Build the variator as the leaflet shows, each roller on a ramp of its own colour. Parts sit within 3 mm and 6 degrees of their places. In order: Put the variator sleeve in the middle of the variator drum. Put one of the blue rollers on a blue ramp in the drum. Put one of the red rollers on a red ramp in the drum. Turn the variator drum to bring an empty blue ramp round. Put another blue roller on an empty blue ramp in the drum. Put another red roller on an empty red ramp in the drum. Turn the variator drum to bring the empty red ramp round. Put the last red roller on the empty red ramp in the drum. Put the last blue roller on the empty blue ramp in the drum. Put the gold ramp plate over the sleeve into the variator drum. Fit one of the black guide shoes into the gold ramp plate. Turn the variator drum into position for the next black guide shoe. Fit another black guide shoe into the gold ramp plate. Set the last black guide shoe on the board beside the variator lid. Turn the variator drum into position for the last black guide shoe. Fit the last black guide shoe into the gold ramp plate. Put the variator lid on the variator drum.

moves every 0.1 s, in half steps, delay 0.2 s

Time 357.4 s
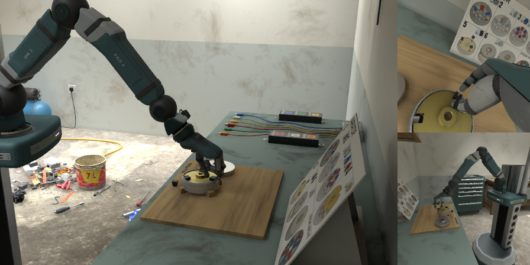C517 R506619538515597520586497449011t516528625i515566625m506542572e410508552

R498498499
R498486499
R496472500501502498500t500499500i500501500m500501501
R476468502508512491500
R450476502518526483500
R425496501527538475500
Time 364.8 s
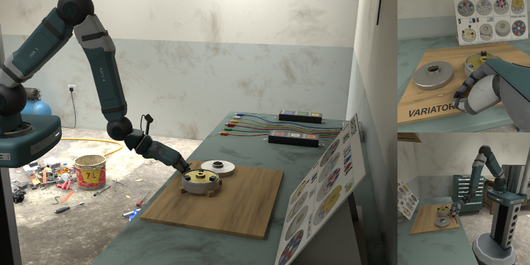C517 R484627568548573548571500430008t515531624i516563625m507544567e411507563

R500498500m499500502
R500486500
R501472498499500502500t500493500i500506500m500500502
R508452484490496505500t500482500i500518500m500500502
R515440464479492511500t500478500i500522500m500500502
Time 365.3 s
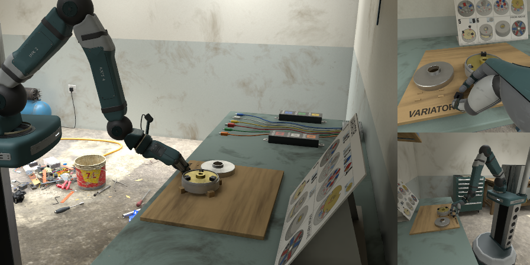C517 R484625568548573548571500430009t515530624i515564625m506544570e408505563

R524452445470486519500m500500502
R532472428464480525500m500500503
R536484421462476528500
R535488420464474527500
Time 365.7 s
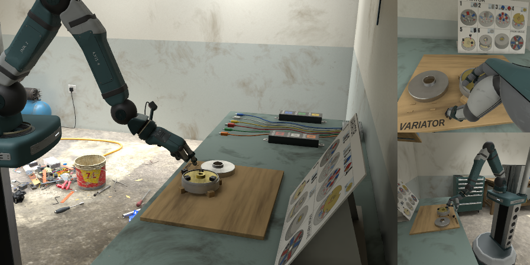C517 R487616559536585538577496436040t515509624i515585625m506544572e399498560

R530498424468474525500
R526510434474476524500
R516522458484484514500
R506526483
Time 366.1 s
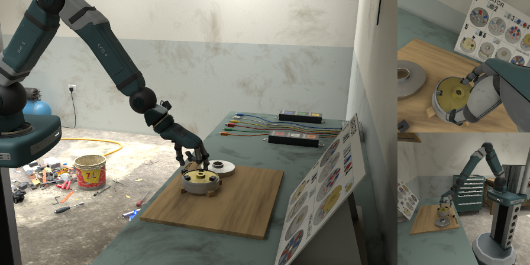C517 R494615543512597519588498453043t515507624i515586625m506544574e403501555

R499518495
R498506499500500500500
hold
R500500500
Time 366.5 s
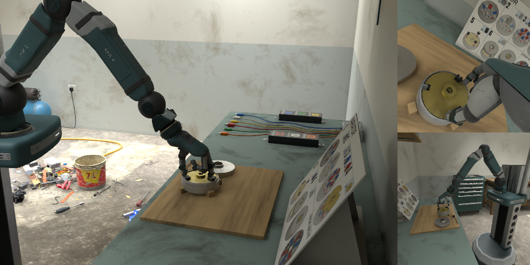C517 R495619539507599515590500457043t515507624i515587625m506544574e405503553

hold
R503500499495494501500
R504500500489484503500
R508500502481472507500
R510500504474462508500
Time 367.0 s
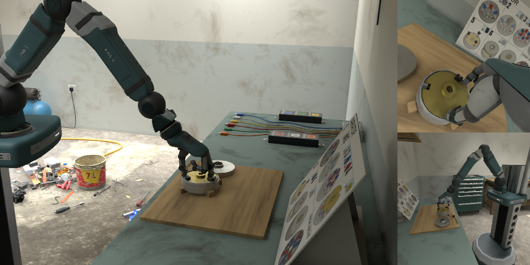C517 R495619539506599513592500460043t515507624i515587625m506544574e405503553

R510500504470456507500
R510500504469456505500
R509500505473460502500
R507500507476466502500
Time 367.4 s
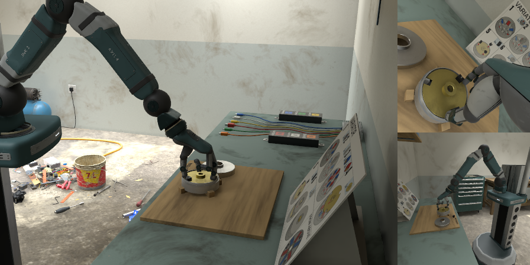C517 R496619539500600497599500484044t516506624i515587625m506544574e407504554

R506500506479470499500
R504500505480474497500t498502500
R504500505482476496500
R504502505482478496500
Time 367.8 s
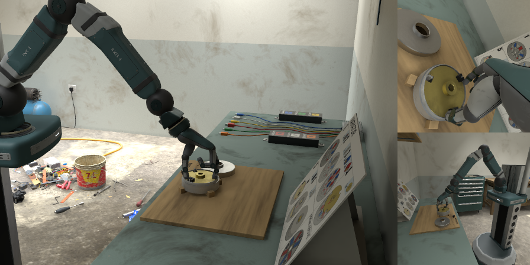C517 R498619539503597476599500513044t516506624i515587625m506544574e407504555

R501502505483480497500
R502502504488484497500
R501500503494492499500t498502500
hold
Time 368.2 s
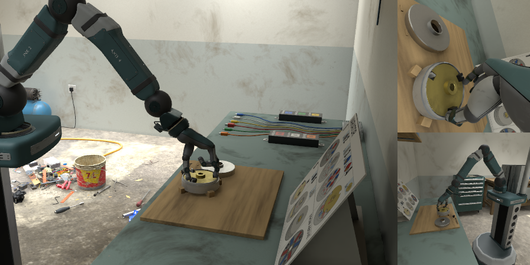C517 R499619539510593465596500528044t515506624i515587625m506544574e407504556

hold
R502500501500500500500
hold
hold
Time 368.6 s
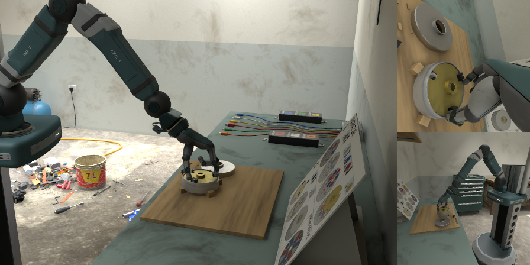C517 R499619539511592464595500530043t514507624i515587625m506544574e407504556

hold
Rt500501500
R500498500
R498486499t501501500
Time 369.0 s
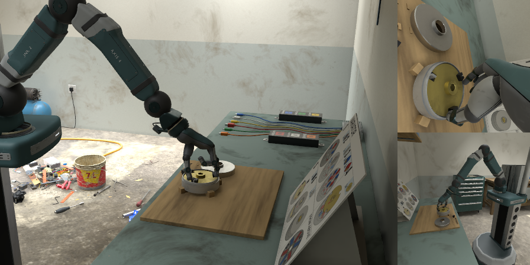C517 R499619539511592464595500530043t514507624i515587625m506544574e407504556

R498472503500498500500t501506500i500494500
R490470520497492498500t501512500i500487500
R481478538493486496500
R476494546491482495500t500510500i500488500
